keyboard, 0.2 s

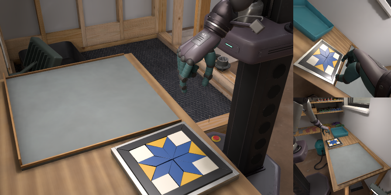R 121 444 704, -1 100 -1, -87 -1 -49, 32, tips 15 15 124, 15 79 125, 6 43 74, -10 40 66, -22 39 59. Base. Camera 650, 0 57 83, 100 0 0

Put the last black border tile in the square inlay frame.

> r5 x1
